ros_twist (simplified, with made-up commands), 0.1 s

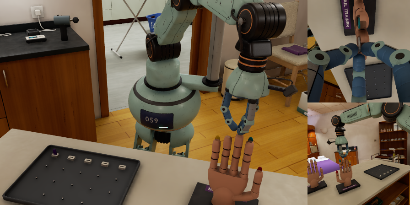R 521 313 274, 3 -3 -100, 77 -64 4, 5, tips 0 -9 147, 11 6 147, -8 5 147. Base. Camera 1192 267 684, -85 -21 -48, -25 97 1

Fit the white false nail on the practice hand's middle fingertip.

twist: {linear: {x: -0.018, y: -0.134, z: -0.008}, angular: {x: 0.00, y: 0.00, z: 0.00}}
gripper: {position: 0.021}
thumb: {thumb_x: 0.000, thumb_y: -0.026, thumb_z: 0.003}
index: {index_x: 0.000, index_y: 0.000, index_z: 0.000}
middle: {middle_x: -0.014, middle_y: 0.006, middle_z: 0.002}
cmd_vel: {linear: {x: 0.000, y: 0.000}, angular: {z: 0.00}}
